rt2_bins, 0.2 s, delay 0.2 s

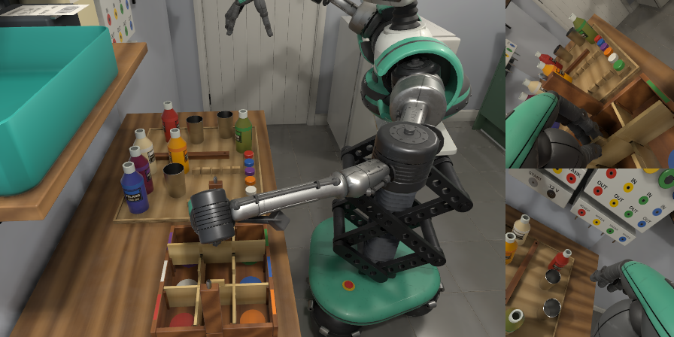R 484 -3 371, 0 0 -100, 100 0 0, 96, tips 15 -12 123, 21 106 124, 4 106 125, -13 107 122, -28 104 102. L 454 559 122, 16 -9 -98, -21 97 -13, 0, tips 15 -41 124, 24 -54 125, 6 -54 125, -10 -43 56, -22 -42 51. Base. Camera 299 1026 641, 14 -80 -58, -99 -17 0

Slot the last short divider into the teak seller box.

0 128 128 128 128 128 128 0 128 128 128 128 128 128 128 128 128 128 128 128 128 128 128 128 128 120 128 128 128 255 128 128 128 128 128 128 128 128 128 128 128 128 128 128 128 128 128 128
